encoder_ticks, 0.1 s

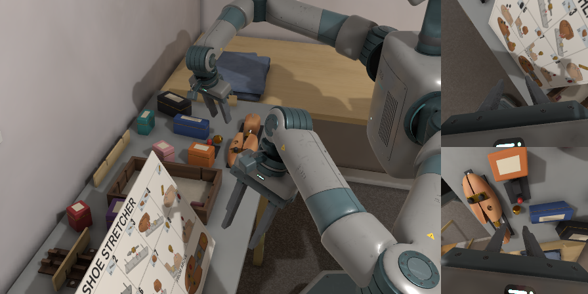R joints 99 42 -107 107 -83 102 14, 522 -314 105, -25 -34 -91, 76 -65 4, 45. L joints 85 62 -69 135 82 -100 121, 502 313 191, 30 5 -95, 75 -63 20, 60. Torso joints 673. Base. Camera 582 1069 905, -4 -83 -55, -100 3 2
3178,2530,826,3264,1107,3209,2208,45,3012,2754,1258,3583,2979,907,3425,60,673,0,0,2048

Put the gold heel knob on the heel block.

3176,2490,798,3219,1112,3198,2146,45,3015,2754,1260,3583,2982,906,3426,60,671,0,0,2048
